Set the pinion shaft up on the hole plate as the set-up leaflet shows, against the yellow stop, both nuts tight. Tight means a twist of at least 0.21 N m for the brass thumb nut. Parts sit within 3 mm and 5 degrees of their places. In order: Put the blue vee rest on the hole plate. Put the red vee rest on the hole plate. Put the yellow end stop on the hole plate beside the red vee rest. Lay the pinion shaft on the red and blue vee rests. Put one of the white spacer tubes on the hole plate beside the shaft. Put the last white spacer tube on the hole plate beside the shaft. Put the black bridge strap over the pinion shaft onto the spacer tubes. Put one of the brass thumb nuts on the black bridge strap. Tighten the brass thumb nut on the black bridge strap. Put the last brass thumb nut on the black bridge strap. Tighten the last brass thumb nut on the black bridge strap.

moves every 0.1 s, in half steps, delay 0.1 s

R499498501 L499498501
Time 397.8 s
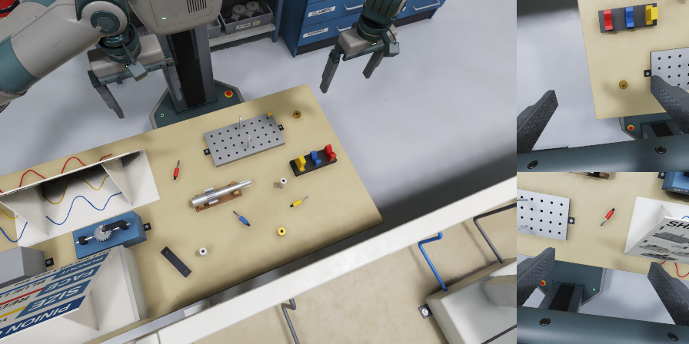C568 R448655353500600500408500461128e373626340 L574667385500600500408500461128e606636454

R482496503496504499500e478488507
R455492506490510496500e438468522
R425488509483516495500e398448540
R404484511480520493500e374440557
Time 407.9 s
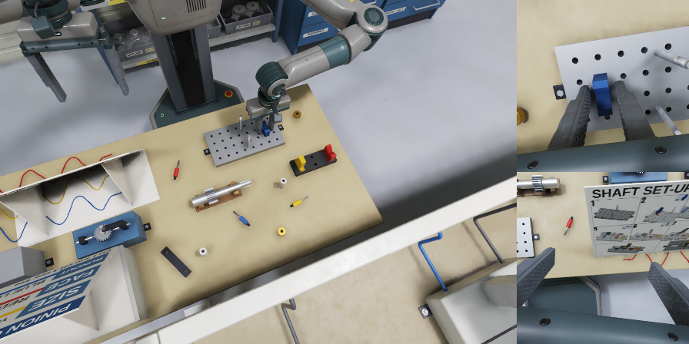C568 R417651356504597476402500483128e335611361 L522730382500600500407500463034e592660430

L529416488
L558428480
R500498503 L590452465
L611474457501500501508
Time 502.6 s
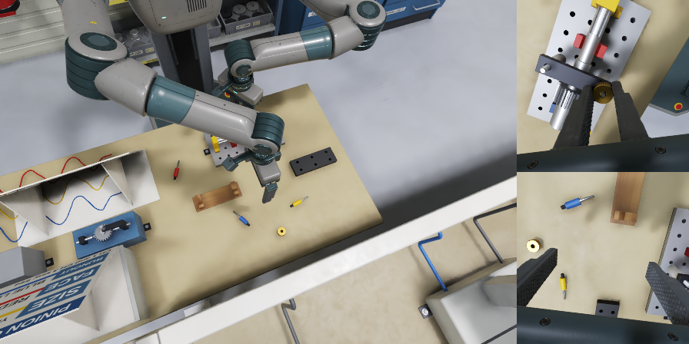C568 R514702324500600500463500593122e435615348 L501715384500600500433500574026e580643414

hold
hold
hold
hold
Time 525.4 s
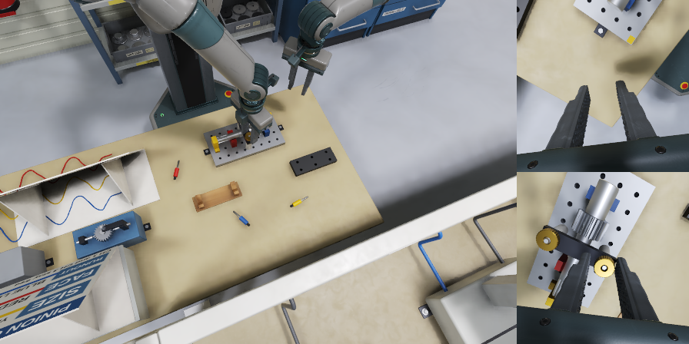C568 R508714366499600500576501435035e449586370 L547702404500600500411500546036e608636461

R498496493500360497500
R500496497499358499500
R500496500499358499500
R499498501500356500500
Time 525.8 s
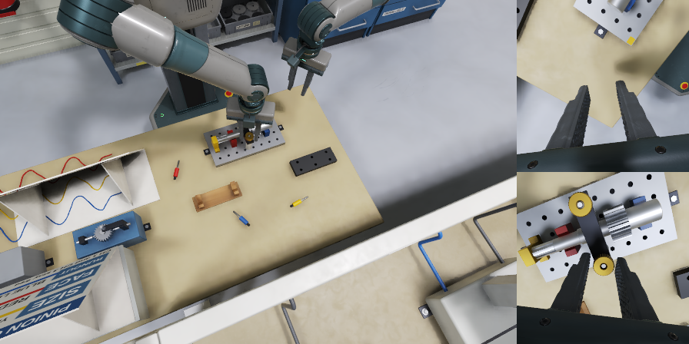C568 R508714365500600500600500509035e440597358 L547702404500600500411500546036e608636462

R497498500500356500500
R497500500500356500500
R497498500501356499500
R499498501501356499500e484544475
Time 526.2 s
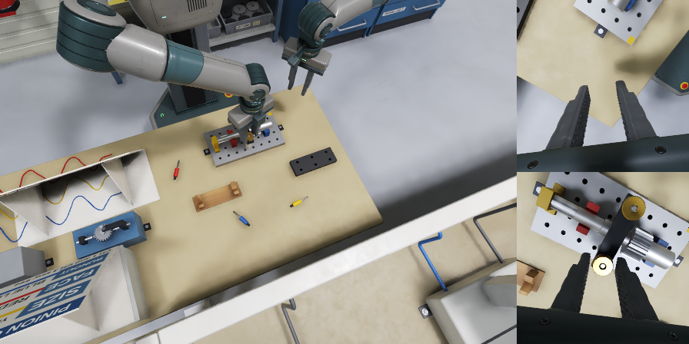C568 R508714365500600500562501579035e436604352 L547702403500600500411500546036e608636462

R499498501501356499500
R499498501500354500500
R497498500500354500500
R497498500500356500500e491536484
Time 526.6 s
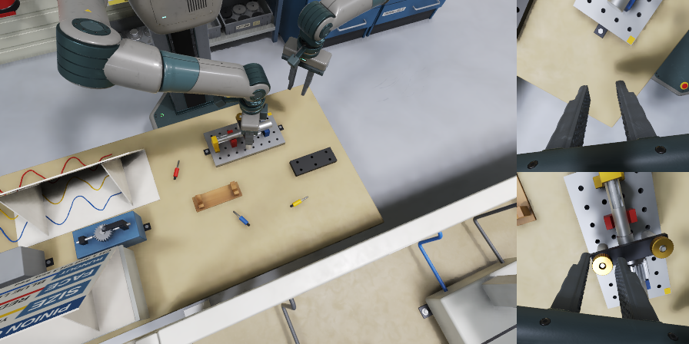C568 R508714365500600500484500599035e433611349 L547702404500600500411500546036e608636462

R497498500500356500500
R497498503500356500500
R497498503500354500500e492534488
R497498500500354500500
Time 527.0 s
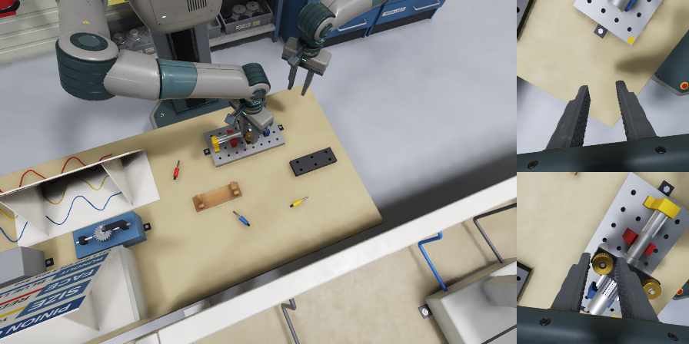C568 R508714365500600500417500556035e431616347 L547702404500600500411500546036e608636462

R497500500500356500500e492528491
R497498500500356500500
R499498501500356500500
R497498503500354500500e498528493
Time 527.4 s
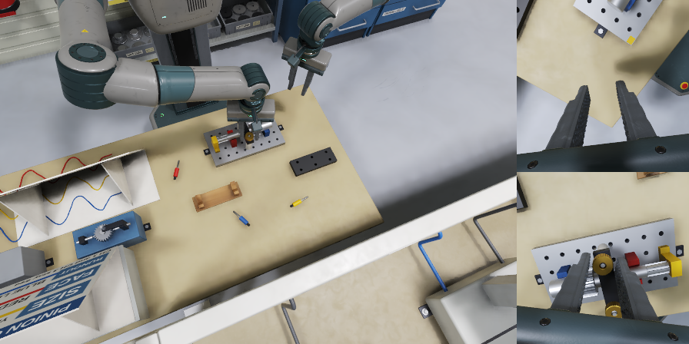C568 R508714365500600500401500488035e430619345 L547702404500600500411500546036e608636462

R499498501500354500500
R497498500500356500500
R497498500500380500500
R497498500500424500500
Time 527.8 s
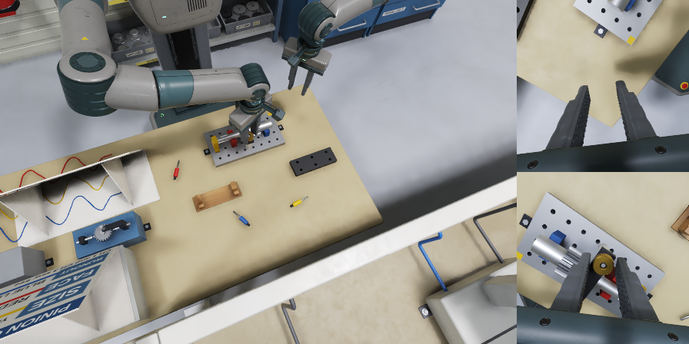C568 R509714365500600500447500415035e429624344 L547702404500600500411500546036e608636462

hold
hold
R497498503500496500465
Re501496501
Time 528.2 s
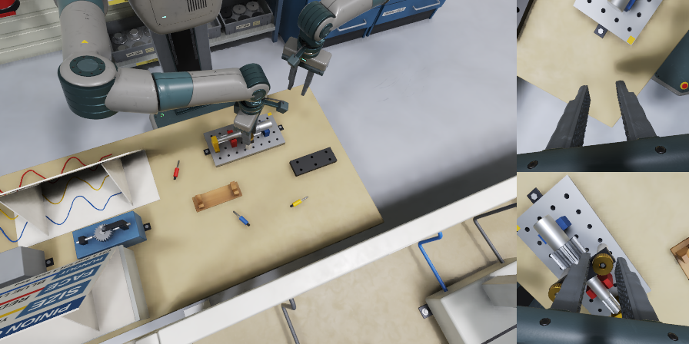C568 R508714365500600500461500408027e429625344 L547702404500600500411500546036e608636462

hold
hold
R497498503500524500500
R497498503500570500500
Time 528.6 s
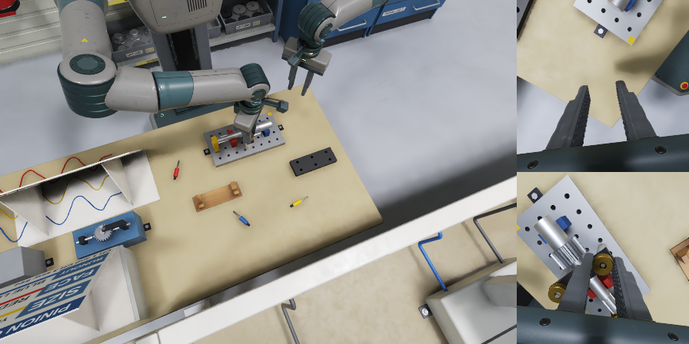C568 R508714365500600500459500409026e429624344 L547702404500600500411500546036e608636462

R497498503500610500500
R497498503500634500500e507480507
R497498503500642500500
R499498501500646500500
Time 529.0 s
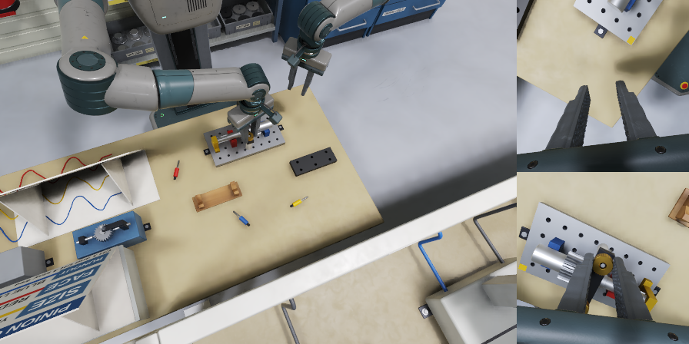C568 R508714365500600500411500454026e430621345 L547702403500600500411500546036e608636462

R499498501500648500500
R499498501500648500500e509480508
R497498503500646500500
R497498503500646500500e509472511
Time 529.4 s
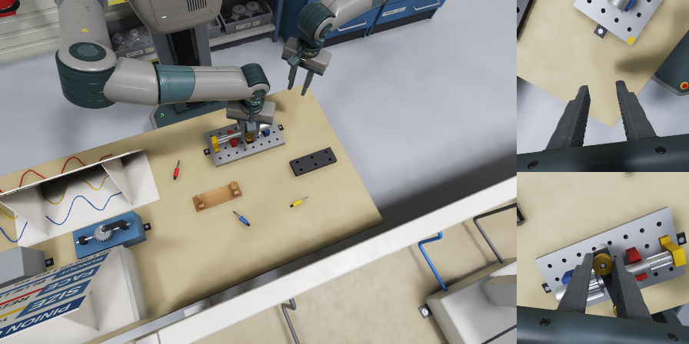C568 R508714365500600500406500534026e431617346 L547702404500600500411500546036e608636462

R497498503500648500500
R497498503500648500500
R497500503500648500500e512472513
R497500503500646500500
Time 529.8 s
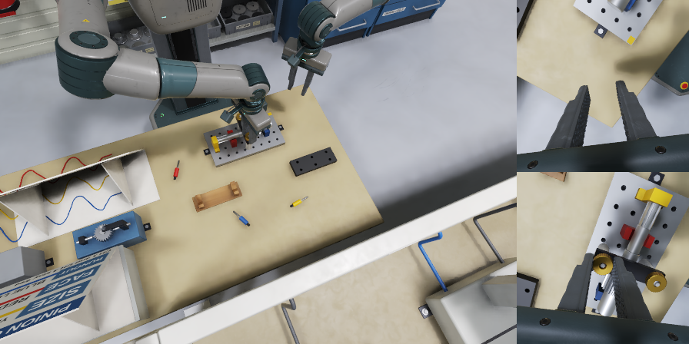C568 R508714365500600500462500593026e432612348 L547702404500600500411500546036e608636462

R497500503500646500500
R497500503500646500500e518468519
R497500503500648500500
R497500503500648500500
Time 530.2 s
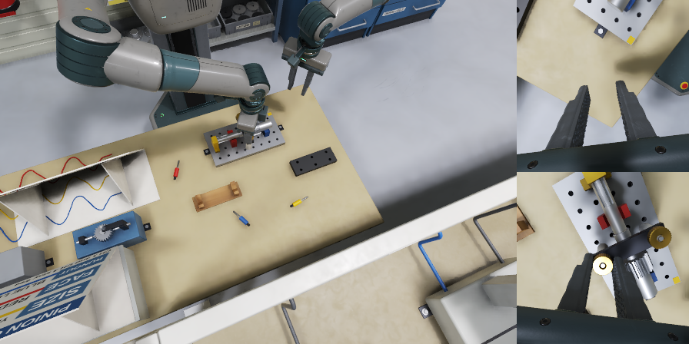C568 R508714365500600500542500591026e435606351 L547702404500600500411500546036e608636462

R497500503500648500500e523464526
R497500503500646500500
R497500503500646500500
R497500503500648500500
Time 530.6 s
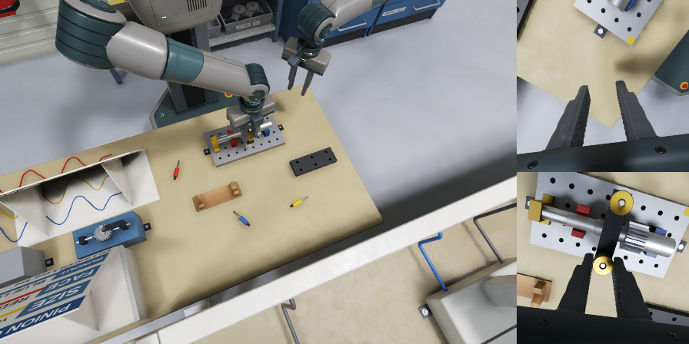C568 R508714365500600500592500539026e437601354 L547702404500600500411500546036e608636462

R497500503500648500500e531458538
R497500503500648500500
R497500503500646500500
R497500503500646500500
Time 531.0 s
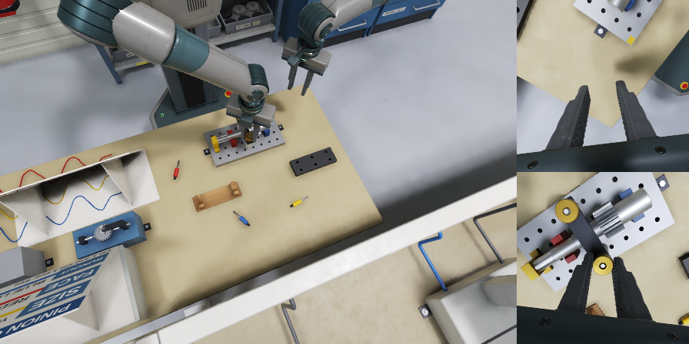C568 R508714365500600500586500449026e443592362 L547702404500600500411500546036e608636462

R497500503500646500500
R497500503500648500500
R497500503500622500500e546468557
R497500503500578500500
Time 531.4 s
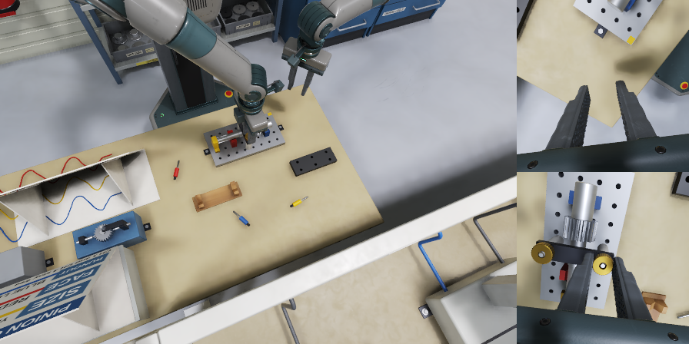C568 R508714365501600500523500403026e449585371 L547702404500600500411500546036e608636462

hold
hold
R497500503501504501500
hold
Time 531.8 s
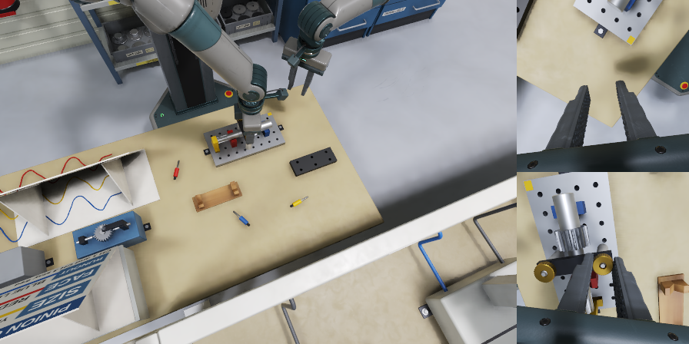C568 R508714365500600500507500400026e451583374 L547702404500600500411500546036e608636461

hold
hold
R497500503500498500515
R497500503500498500508
hold
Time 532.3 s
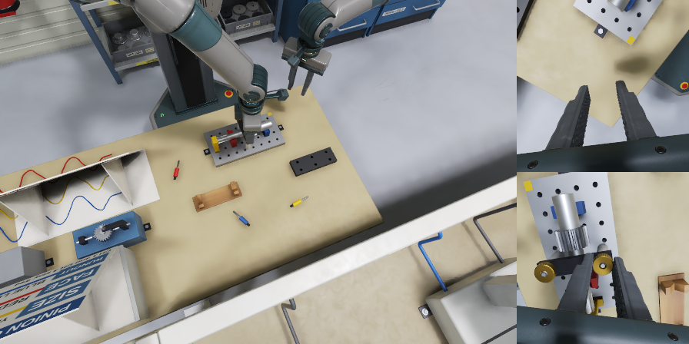C568 R508714365500600500507500400040e451584374 L547702404500600500411500546036e608636462

R497498500500500500500
R497498500500492500500
R497498500500454500500
R497498500500410500500
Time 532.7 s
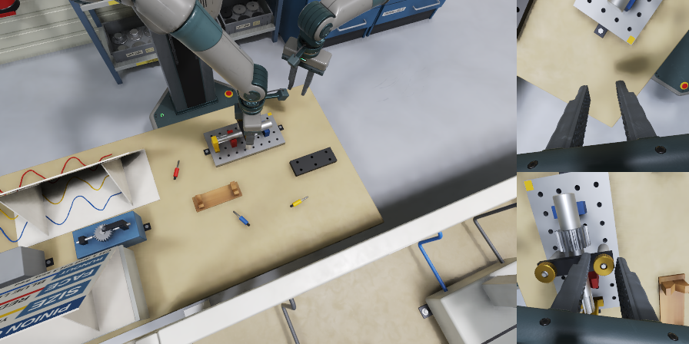C568 R508714365500600500510500401034e451584373 L547702404500600500411500546036e608636461

R497498500500376500500
R497498500501360499500e456550435
R497498500501354499500e447566424
R497498500501354499500
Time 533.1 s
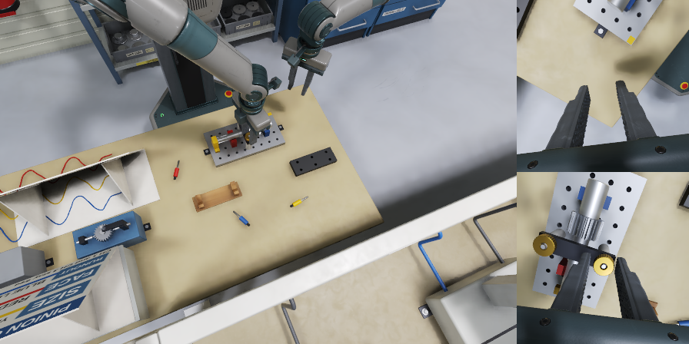C568 R508714365499600501570501429034e444591364 L547702404500600500411500546036e608636461

R499498499499354499500
R499498499499354499500
R499498501500354500500
R499498501500354500500
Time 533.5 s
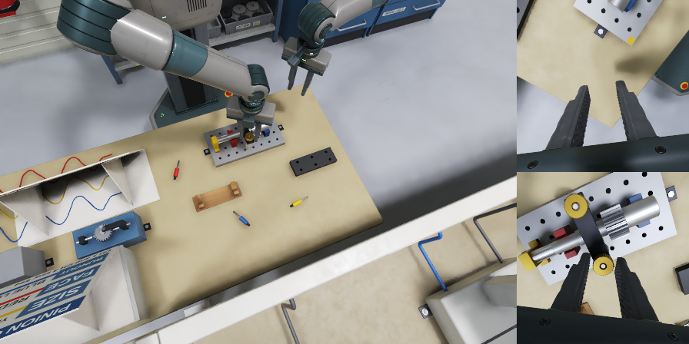C568 R508714365500600500600500503034e438600356 L547702404500600500411500546036e608636462

R497498500500354500500
R497498500501352499500
R497498500501352499500
R497498500500352500500e485540478
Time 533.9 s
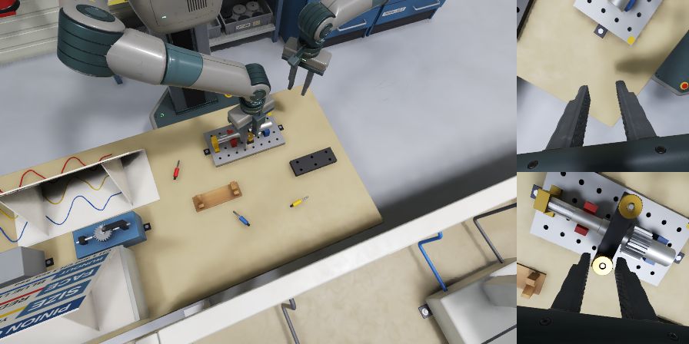C568 R508714365499600500565500576034e434607351 L547702404500600500411500546036e608636462

R496500502500354500500
R497498503500354500500
R499500501500352500500e489536485
R499498501501352499500
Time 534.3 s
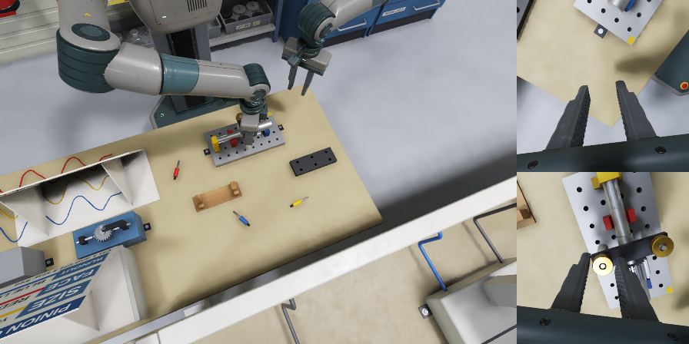C568 R508714365500600500488500599034e432613348 L547702404500600500411500546036e608636462

R497498500501352499500
R497498500500354500500e489530488
R497498500500354500500
R497498503500352500500
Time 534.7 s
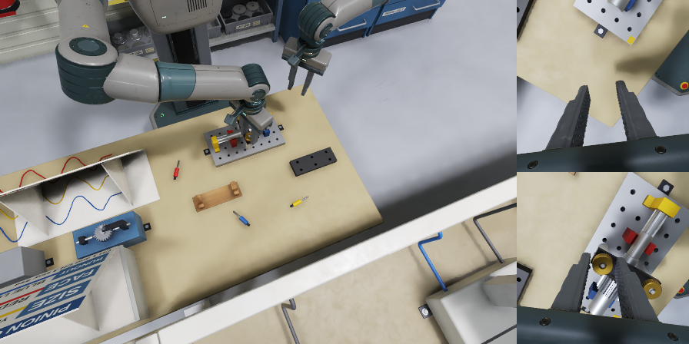C568 R508714365500600500418500557034e431618346 L547702404500600500411500546036e608636462

R499498501500352500500e497530492
R497500500500352500500
R499498501500354500500e497522495
R496500502500354500500
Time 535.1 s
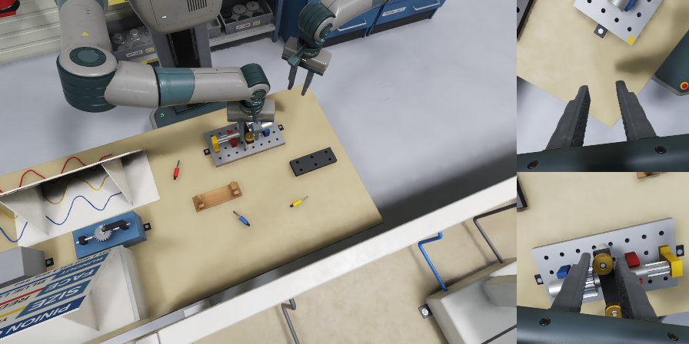C568 R509714365500600500402500478034e430622344 L547702404500600500411500546036e608636462

R499498501500352500500
R499498501500360500500e498520496
R497498500500398500500
hold
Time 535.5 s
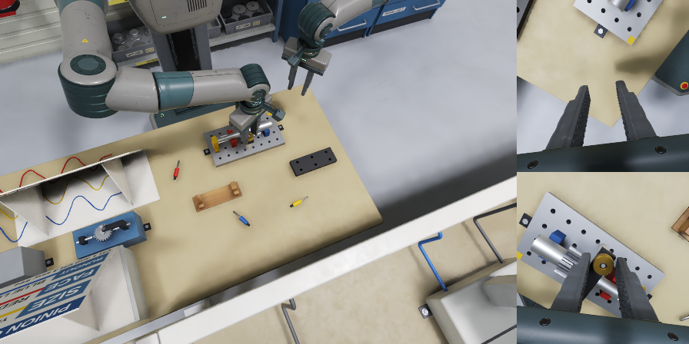C568 R508714365500600500448500414034e429625344 L547702404500600500411500546036e608636462

hold
R499498501500494500465
R499498501500498500500
hold
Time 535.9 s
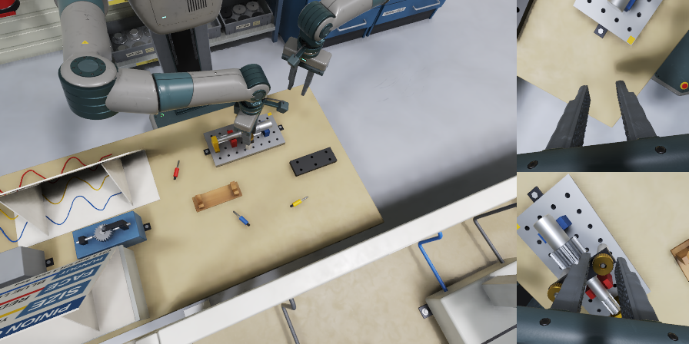C568 R508714365500600500463500407027e429625344 L547702404500600500411500546036e608636462

hold
R497498503500508500500
R497498503500546500500
R497498503500590500500
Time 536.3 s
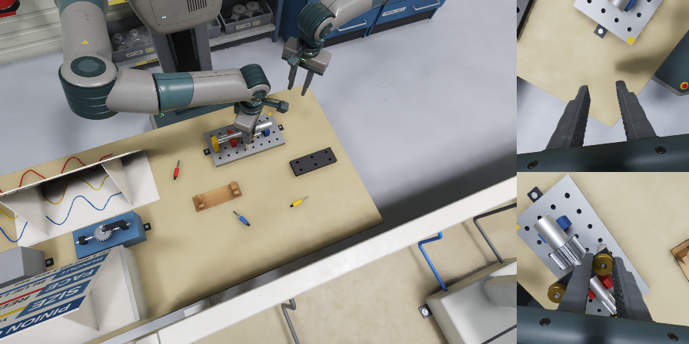C568 R508714365500600500457500410026e429625344 L547702404500600500411500546036e608636462

R497498503500624500500e504486504
R497498503500640500500
R497498503500644500500
R499498501500646500500e507480507
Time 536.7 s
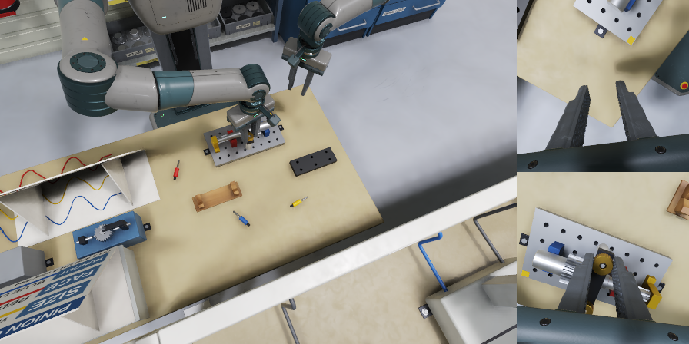C568 R508714365500600500408500462026e429622344 L547702404500600500411500546036e608636462

R499498501500646500500
R499498501500648500500
R497498503500648500500e510476509
R497498503500648500500
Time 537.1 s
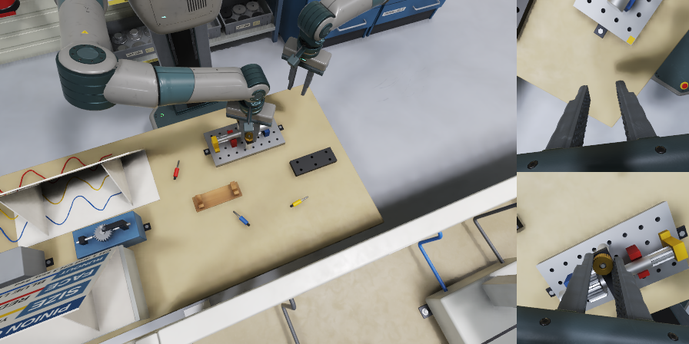C568 R508714365500600500409500542026e430618346 L547702404500600500411500546036e608636462

R497500503500646500500
R497500503500646500500
R497500503500646500500e516472515
R497500503500648500500
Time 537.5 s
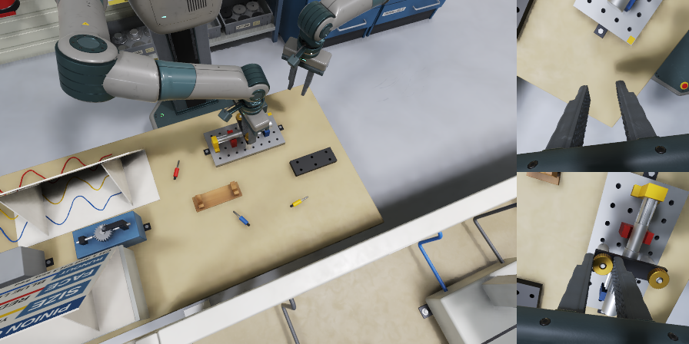C568 R508714365500600500470500595026e432614347 L547702404500600500411500546036e608636462

R497500503500648500500
R497500503500648500500
R497500503500648500500e518468519
R497500503500646500500
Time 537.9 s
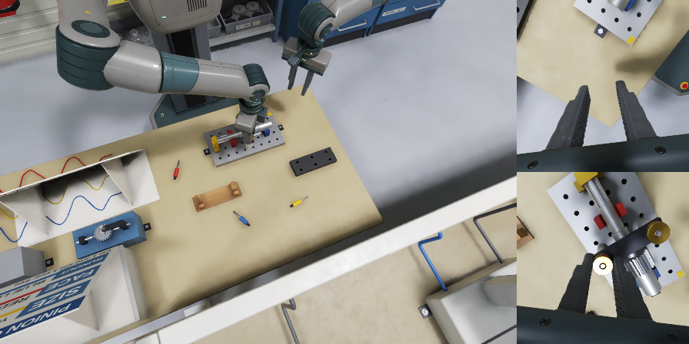C568 R508714365500600500550500586026e434608350 L547702404500600500411500546036e608636462

R497500503500646500500
R497500503500646500500
R497500503500648500500e526462528
R497500503500648500500
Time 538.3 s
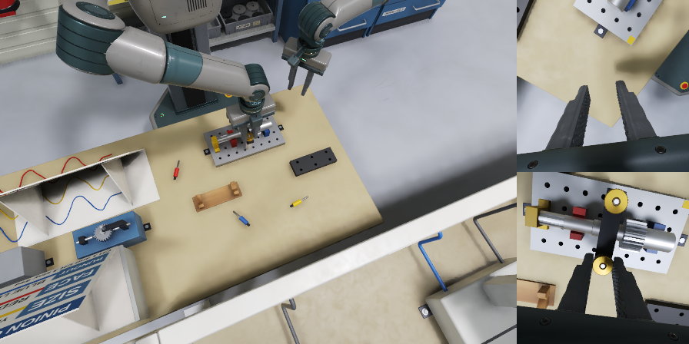C568 R508714365500600500598500521026e437602354 L547702404500600500411500546036e608636462

R497500503500648500500
R497500503500648500500
R497500503500646500500
R497500503500644500500
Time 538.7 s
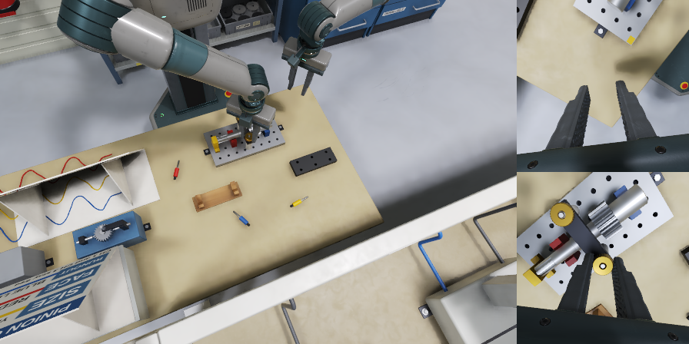C568 R508714365500600500581500442026e441594360 L547702404500600500411500546036e608636462

R497500503500630500500
R497500503500616500500e537466546
R497500503500600500500e551458564
R497500503500570500500e546464560
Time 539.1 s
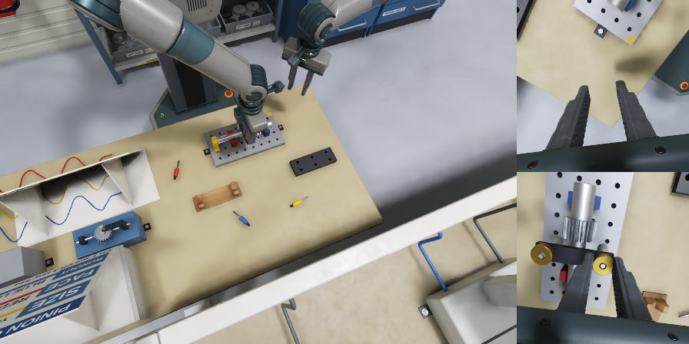C568 R508714365500600500526500403026e447587368 L547702404500600500411500546036e608636462

R497500503500540500500
hold
hold
hold
